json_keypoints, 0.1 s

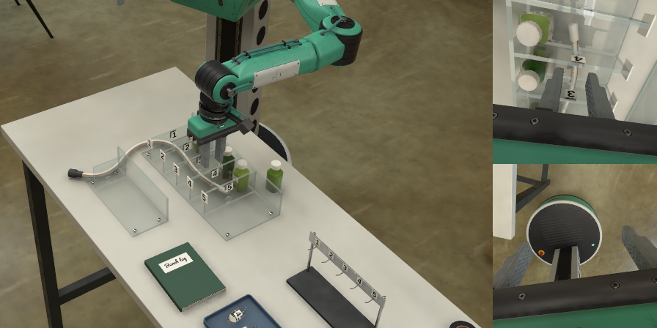R 396 -152 197, 0 0 -100, 0 -100 0, 110. L 720 380 88, 1 -1 -100, 91 -42 1, 28. Base. Camera 1880 1002 1183, -70 -32 -64, -47 88 7
{"right": {"points": [395.7, -152.0, 317.2, 395.6, -87.1, 197.2, 395.5, -217.1, 197.3]}, "left": {"points": [718.8, 380.7, 208.0, 741.6, 370.1, 88.3, 698.0, 390.1, 87.8]}, "base": [0.0, 0.0, 0.000]}

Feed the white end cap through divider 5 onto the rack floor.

{"right": {"points": [395.8, -151.8, 317.2, 395.7, -86.9, 197.2, 395.7, -216.9, 197.3]}, "left": {"points": [724.0, 398.4, 214.0, 746.5, 387.8, 94.2, 702.9, 407.8, 93.8]}}
